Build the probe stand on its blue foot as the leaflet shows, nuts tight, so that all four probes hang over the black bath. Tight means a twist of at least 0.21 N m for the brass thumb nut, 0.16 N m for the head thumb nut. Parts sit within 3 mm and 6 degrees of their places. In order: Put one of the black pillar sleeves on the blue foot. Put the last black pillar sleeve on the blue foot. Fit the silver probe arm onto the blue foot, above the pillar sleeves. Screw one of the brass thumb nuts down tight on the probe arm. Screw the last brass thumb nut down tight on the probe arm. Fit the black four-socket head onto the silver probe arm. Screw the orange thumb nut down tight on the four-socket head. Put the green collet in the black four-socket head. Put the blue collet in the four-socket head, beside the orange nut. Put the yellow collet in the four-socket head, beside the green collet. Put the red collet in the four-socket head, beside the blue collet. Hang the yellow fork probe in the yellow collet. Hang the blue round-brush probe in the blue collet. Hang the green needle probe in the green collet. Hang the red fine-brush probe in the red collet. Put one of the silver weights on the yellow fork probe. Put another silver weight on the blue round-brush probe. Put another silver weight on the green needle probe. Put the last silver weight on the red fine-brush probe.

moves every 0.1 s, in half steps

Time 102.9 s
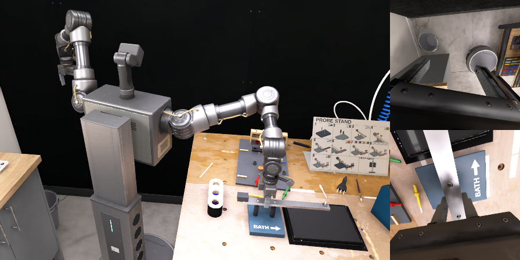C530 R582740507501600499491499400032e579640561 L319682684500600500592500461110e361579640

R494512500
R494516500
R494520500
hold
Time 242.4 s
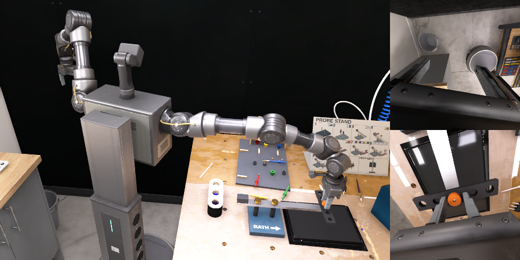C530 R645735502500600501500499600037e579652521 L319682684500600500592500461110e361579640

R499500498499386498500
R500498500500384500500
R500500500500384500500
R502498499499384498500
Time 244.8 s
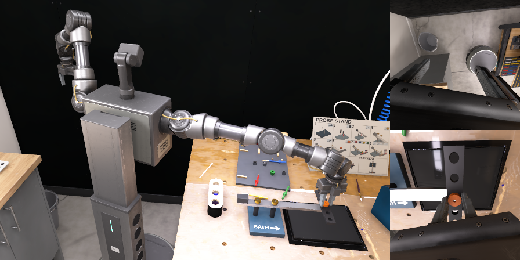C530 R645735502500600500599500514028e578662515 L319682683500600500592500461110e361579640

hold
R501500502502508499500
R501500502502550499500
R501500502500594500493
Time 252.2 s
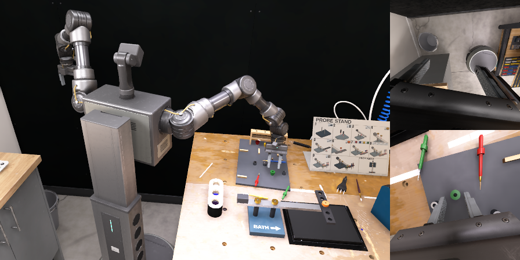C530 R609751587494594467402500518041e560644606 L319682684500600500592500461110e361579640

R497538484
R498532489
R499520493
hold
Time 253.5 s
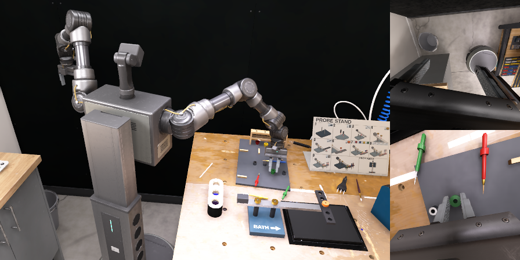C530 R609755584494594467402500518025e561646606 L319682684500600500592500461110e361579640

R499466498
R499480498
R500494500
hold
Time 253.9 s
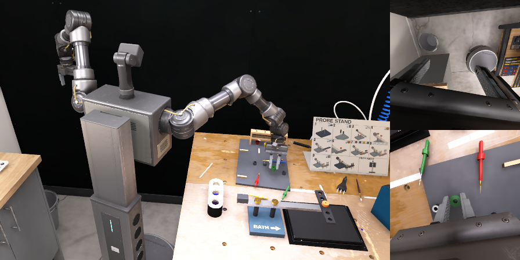C530 R609750584494594467402500518025e560643606 L319682684500600500592500461110e361579640

hold
hold
hold
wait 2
R504488486
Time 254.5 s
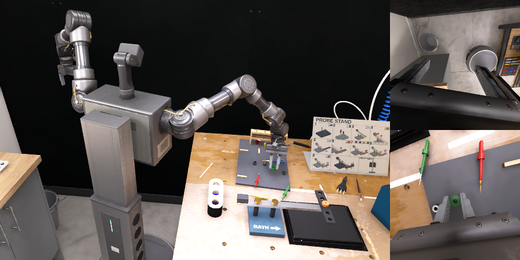C530 R609750584494594467402500518025e560643606 L319682684500600500592500461110e361579640

R511474470500498500500
R518456447
R524444432
R526436423500498500500
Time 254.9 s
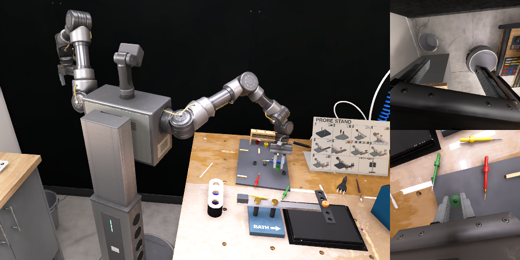C530 R612742574494594467401500517025e561637601 L319682684500600500592500461110e361579640

R529432417
R531436413
R533442406499498498500
R534460402
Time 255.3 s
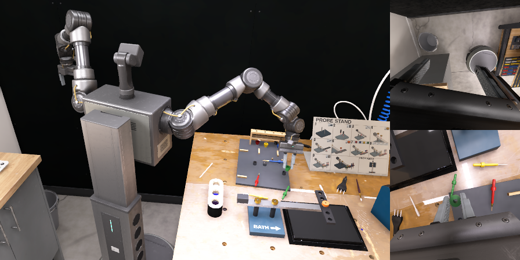C530 R618729556495594467401500516025e564629592 L319682684500600500592500461110e361579640

R536476398500498500500
R538490394
R538496391500496500500
R538500391
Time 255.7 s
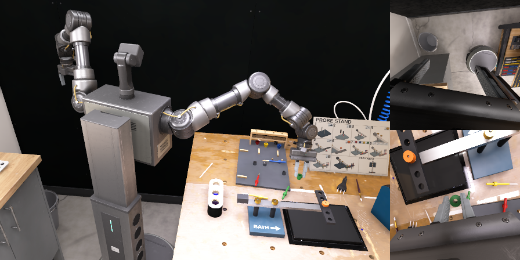C530 R626725534495594467401500514025e572631578 L319682684500600500592500461110e361579640

R538500391499496498500
R538498394
R539496392500498500500
R538494391500498500500
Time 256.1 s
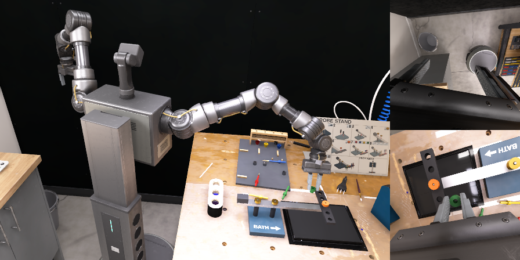C530 R634725511496594467401500512025e578636559 L319682684500600500592500461110e361579640

R537494392
R536492398499496498500
R531496410
R520506441
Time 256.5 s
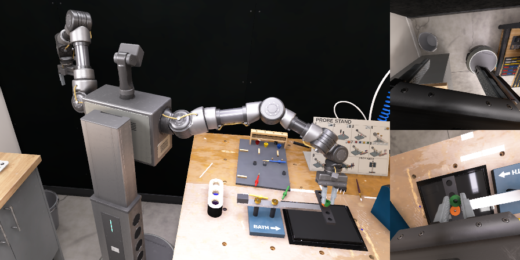C530 R641724492496594466401500510025e580643538 L319682683500600500592500461110e361579640

R511516467
R505514490
R502506499
hold
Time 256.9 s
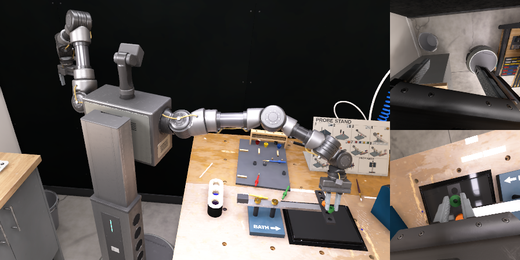C530 R643726486497594466401500510025e580647533 L319682683500600500592500461110e361579640

hold
hold
hold
R499506490
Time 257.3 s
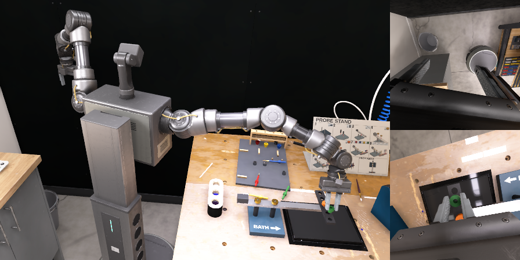C530 R643726486497594466400500510025e580647533 L319682683500600500592500461110e361579640

R500510479500498500500
R498512473
R498512476
R498514486
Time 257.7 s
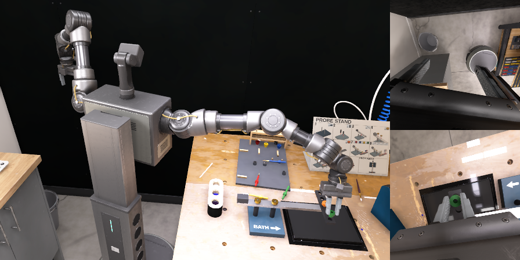C530 R643729481497594466400500509025e580649529 L319682683500600500592500461110e361579640

R500514494
R500516500
R500518500
R500520500
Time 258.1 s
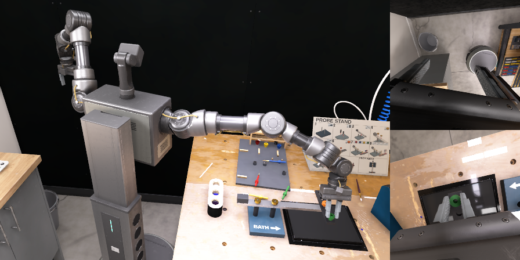C530 R643732481497594466400500509025e580652528 L319682684500600500592500461110e361579640

R499518498
hold
R498504501
hold
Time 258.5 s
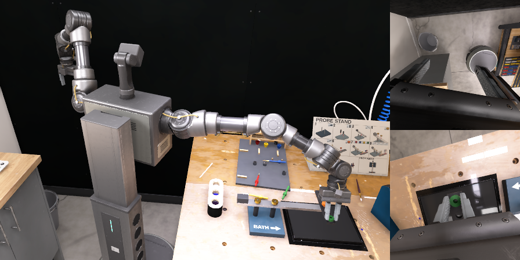C530 R643735480497594466400500509025e581653528 L319682683500600500592500461110e361579640

hold
R500498500500500500513
hold
hold
R500500500
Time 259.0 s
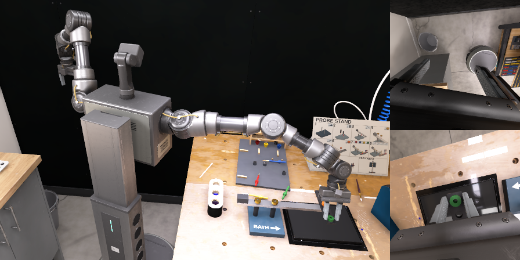C530 R643735481497594466400500509038e581653528 L319682684500600500592500461110e361579640

R500498500
R498484504501498502500
R499470514503492503500
R497466545510478505500
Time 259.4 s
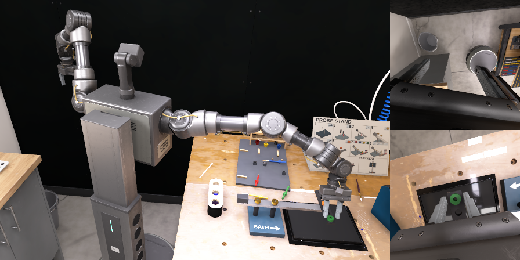C530 R643732482497594467400499507038e580651529 L319682683500600500592500461110e361579640

R494472576515464505496
R491476600519452507500
R490480614521446509500e498464562
R491488618522440507500
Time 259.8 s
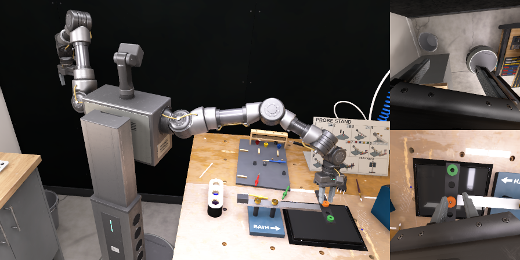C530 R641727501501598479403496475034e580641540 L319682684500600500592500461110e361579640

R491494621524438503500
R491498621524438500500
R491498624523438499500
R489500623520438496500
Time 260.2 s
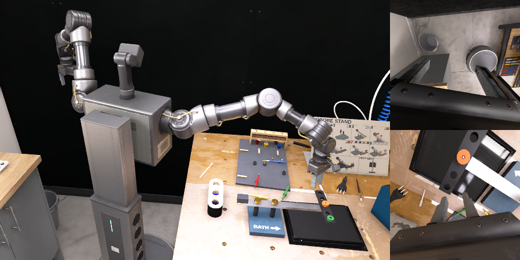C530 R640726526506600496424502434034e579637553 L319682684500600500592500461110e361579640

R489500623520438493500
R491498621519438492500
R492498620518440487500
R492498620518440484500
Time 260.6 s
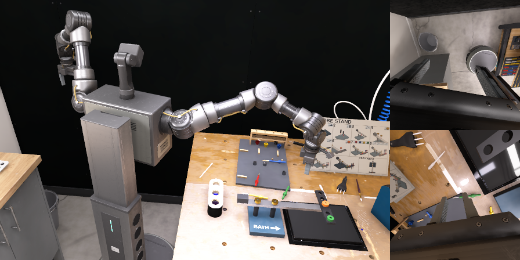C530 R638726552511598514461517409034e577636566 L319682684500600500592500461110e361579640

R491498621517440483500
R489498623516440479500
R489498620516442476500
R491496621515442474500
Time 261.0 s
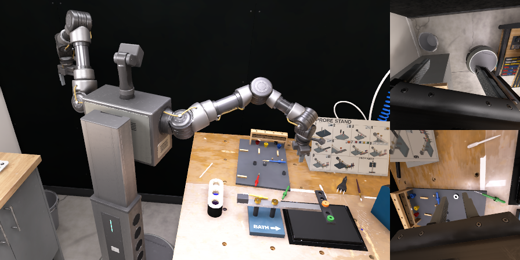C530 R636725578516594531507530405034e573636579 L319682684500600500592500461110e361579640

R491496618513442473500e483496538
R491496618514444470500e480494538
R491496618514446467500
R491498618511448464500
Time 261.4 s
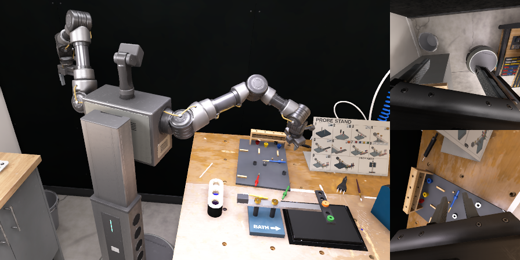C530 R634725603520586546550532420034e569636588 L319682683500600500592500461110e361579640

R491504618511448461500
R491520613510452462500
R492540607510458462500
R493562593508464467500
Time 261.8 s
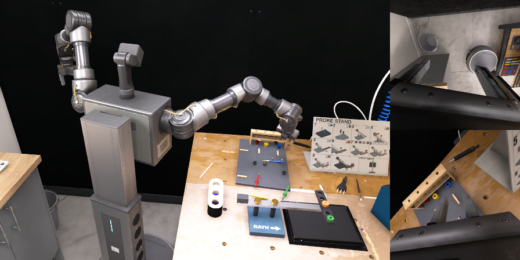C530 R632727624523578558579520442034e566644598 L319682684500600500592500461110e361579640

R494576582508468469500
R496580569506474474500
R498574559506480476500
R500558540503488485500e493566516
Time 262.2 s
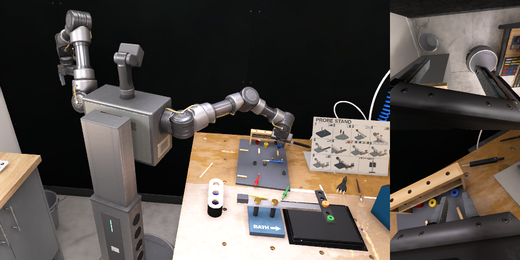C530 R631744643525569568593502463034e565660603 L319682684500600500592500461110e361579640

R503542521502496493500e492554512 Le500500500
R504520507e494532505
R501506502
hold
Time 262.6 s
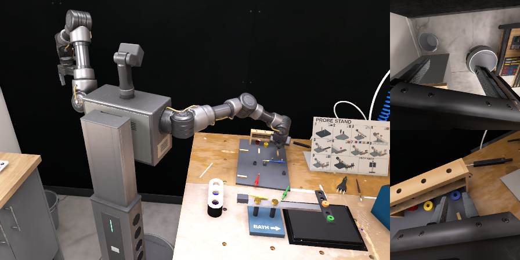C530 R632750646526568569594500465034e563668605 L319682684500600500592500461110e361579640

hold
hold
hold
R504508507
R506516513498500501500e499526498
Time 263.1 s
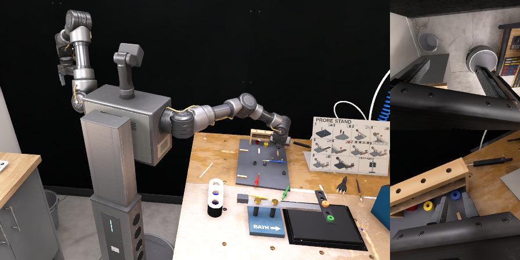C530 R632750646526568569594500465034e563668605 L319682684500600500592500461110e361579640

R508522519e497534500
R508524522
R507520520
R505516515
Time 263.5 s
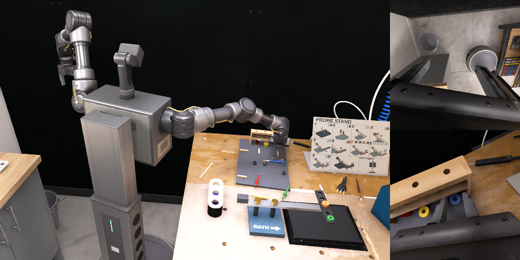C530 R633755651525568568594500465034e563675604 L319682684500600500592500461110e361579640

R502508509
hold
hold
R500500500500500500489
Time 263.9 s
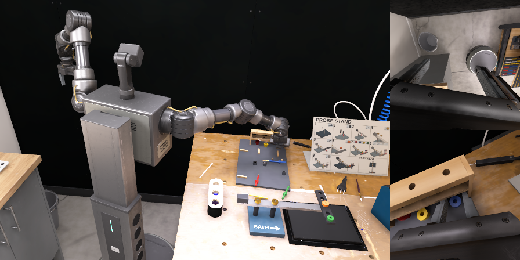C530 R634756652525568569594500465034e563676603 L319682684500600500592500461110e361579640

hold
hold
hold
R500498497
R497490490500500500496
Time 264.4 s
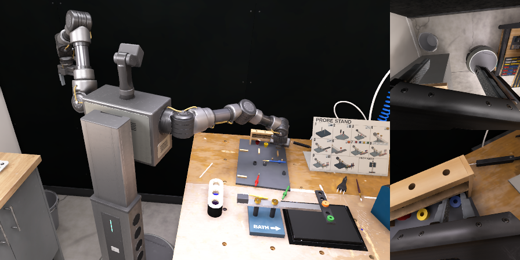C530 R634756652525568569594500465025e563676603 L319682684500600500592500461110e361579640

R493480480
R489470472
R485466468
R488470471
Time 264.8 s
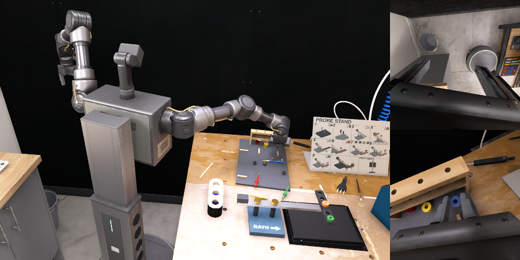C530 R632752647526568569594500465025e562670606 L319682684500600500592500461110e361579640

R492478478
R497488487
R499496496
hold
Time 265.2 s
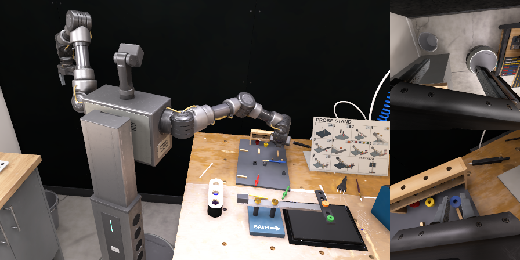C530 R631748643525568569594500465025e562668606 L319682684500600500592500461110e361579640

hold
R503498485497506505500
R504496465494512511500
R507490441489524518500
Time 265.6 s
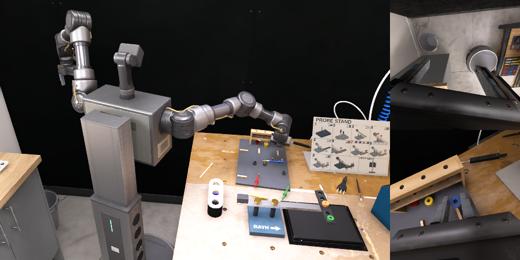C530 R631748640525571566592503461025e562666606 L319682684500600500592500461110e361579640

R510488420484534524500
R513484405482542528500
R516482389481550530500
R516482383478554527500
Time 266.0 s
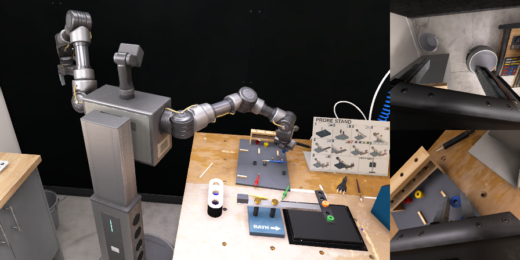C530 R634745621528582549575513436025e564659604 L319682684500600500592500461110e361579640

R516482381477558525500
R516480381479560521500
R516480378479562515500
R516478378478562511500e507472486
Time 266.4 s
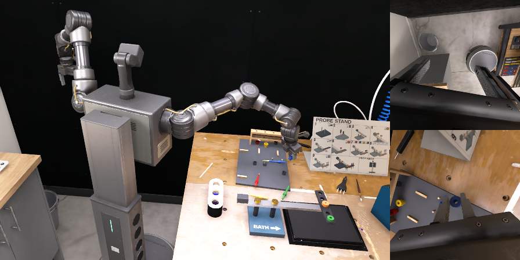C530 R637741596530592524539511409025e565652602 L319682684500600500592500461110e361579640

R515478379478564508500
R516476381480564504500
R516478381480564499500
R516476378480564496500
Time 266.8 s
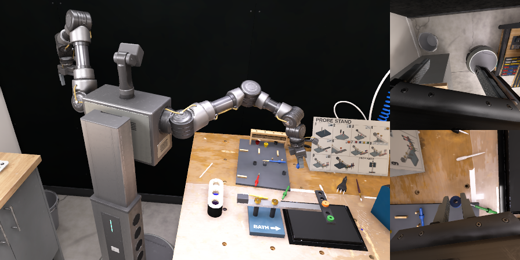C530 R640736570531595496494498400025e566649599 L319682684500600500592500461110e361579640

R516476381479562491500
R518474379480562486500
R516474381480560483500
R515474382480558477500
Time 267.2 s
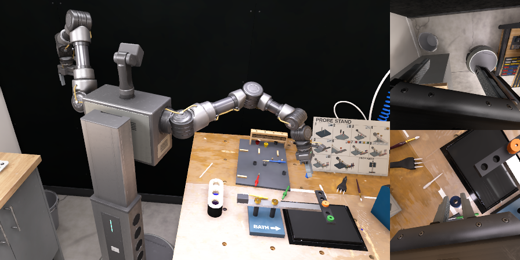C530 R643731545531590469451487414025e569649595 L319682684500600500592500461110e361579640

R516474383481556474500
R515474382480556470500
R514472385480552467500
R512474397483544467500
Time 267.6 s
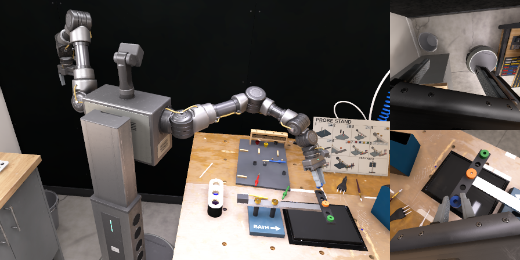C530 R646725521531577445419491442025e572654590 L319682684500600500592500461110e361578640

R511480414487536472500
R507498447490522482500
R503514476495510491500
R502514493
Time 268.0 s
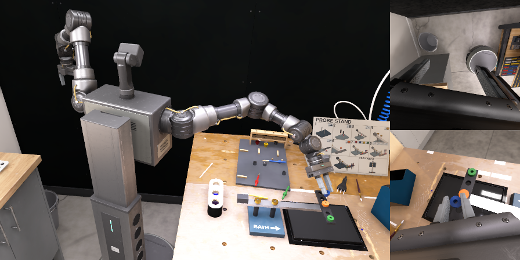C530 R648724508530569434409500458025e574659587 L319682683500600500592500461110e361578640

R500506500
hold
R498498501500500500500
R498500501
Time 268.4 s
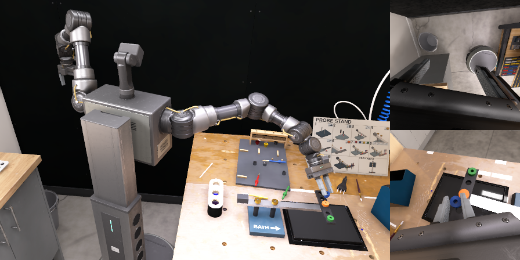C530 R648725508530569434409500459025e574659587 L319682684500600500592500461110e361578640

R497506508
R493510514
R493512516498500501500
R493510514
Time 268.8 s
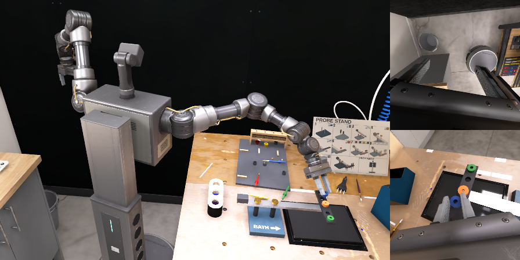C530 R647727510530568434409500459025e573660589 L319682684500600500592500461110e361578640

R497512508
R498514501
R499518498
R500520500
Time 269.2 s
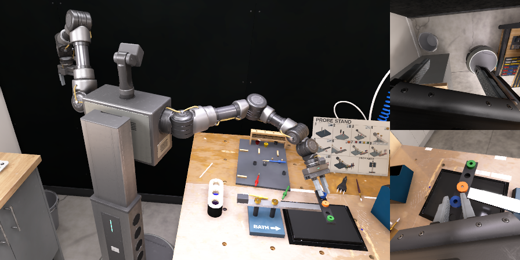C530 R646730511530568433409500459025e573662589 L319682684500600500592500461110e361578640

R500520500
R500516500
R500510500
hold
